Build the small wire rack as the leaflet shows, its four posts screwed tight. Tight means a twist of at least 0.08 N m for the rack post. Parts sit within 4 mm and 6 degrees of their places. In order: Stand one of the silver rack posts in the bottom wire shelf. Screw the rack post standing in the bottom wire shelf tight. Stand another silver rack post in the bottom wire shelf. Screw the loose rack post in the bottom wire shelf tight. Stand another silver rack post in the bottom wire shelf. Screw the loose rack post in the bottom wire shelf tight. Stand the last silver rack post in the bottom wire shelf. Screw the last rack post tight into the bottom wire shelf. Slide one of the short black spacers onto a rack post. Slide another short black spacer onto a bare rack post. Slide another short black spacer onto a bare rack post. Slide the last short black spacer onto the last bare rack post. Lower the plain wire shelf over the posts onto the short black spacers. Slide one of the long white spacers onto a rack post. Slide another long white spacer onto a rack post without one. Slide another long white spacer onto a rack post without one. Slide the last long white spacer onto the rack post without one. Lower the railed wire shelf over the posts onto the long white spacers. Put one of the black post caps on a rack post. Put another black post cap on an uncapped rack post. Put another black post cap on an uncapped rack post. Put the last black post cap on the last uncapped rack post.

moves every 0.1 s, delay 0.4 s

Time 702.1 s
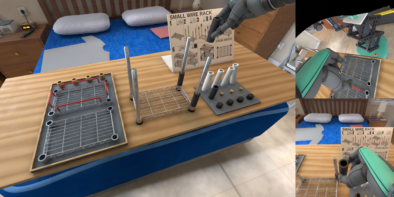C547 R545545360445583503504499600010t515529624i516563626m507545565r490542558l478541553e588563274 L396546318501600501411500546027t515483625i515423625m506456574r490460566l479461559e373521254 E506539

R452497471499495500500
R452497471500494500500
R453497472500495500500
R456497473500495501500
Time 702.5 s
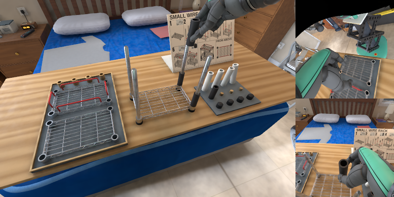C547 R526543348444583500498499600010t515529624i516563626m507545565r490542558l478541553e583566275 L396545318501600501411500546027t515483625i515423625m506456574r490460566l479461559e373521253 E506539

R460496476500496501500
R470497482500497500500
R479498487499498500500
R490499493
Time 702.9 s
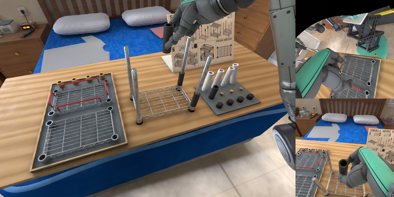C547 R506542336445583496491499600010t515529624i516563626m507545565r490542558l478541553e577568277 L396546318501600501411500546027t515483625i515423625m506456574r490460566l479461559e373521254 E506539

hold
hold
hold
R493504498
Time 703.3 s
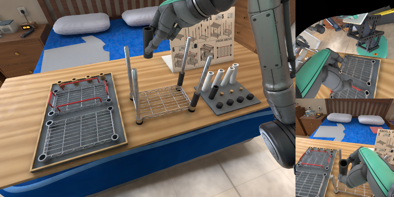C547 R495541329445583493487500599010t515529624i516563626m507545565r490542558l478541553e571568279 L396546318501600501411500546027t515483625i515423625m506456574r490460566l479461559e373521254 E506539

R485509496
R478514494e495505499
R478516494e500501500
R485517496500500499500e508499498
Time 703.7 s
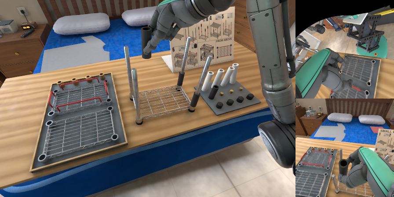C547 R495541329444583493487500599010t515529624i516563626m507545565r490542558l478541553e570568280 L396545318501600501411500546027t515483625i515423625m506456574r490460566l479461559e373521253 E506539

R495516498e510501496
R500514500
R501513500
R500508500
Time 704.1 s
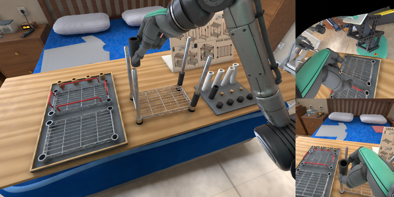C547 R486547327445583493487500599010t515529624i516563626m507545565r490542558l478541553e569569279 L396545318501600501411500546027t515483625i515423625m506456574r490460566l479461559e373521253 E506539

hold
hold
hold
R501509499
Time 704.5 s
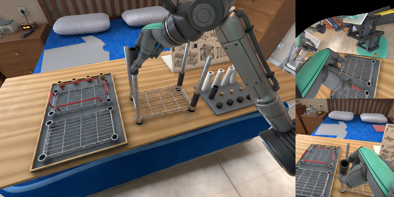C547 R486552327445583493487500599010t515529624i516563626m507545565r490542558l478541553e572570278 L396545318501600501411500546027t515483625i515423625m506456574r490460566l479461559e373521253 E506539

R501520499
R501532499
R500539499
R501544500
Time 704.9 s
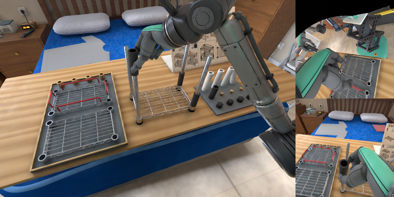C547 R486553327445583493487500599010t515529624i516563626m507545565r490542558l478541553e572571277 L396545318501600501411500546027t515483625i515423625m506456574r490460566l479461559e373521254 E506539

R501546499
R501546499
R501546499
R501546500
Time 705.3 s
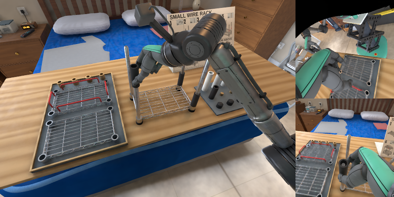C547 R486566327445583493487500599010t516529624i516563626m507545565r490542558l478541553e574577272 L396546318501600501411500546027t515483625i515423625m506456574r490460566l479461559e373521253 E506539

R501546500
R501545499
R501542499e506509484
R501534500
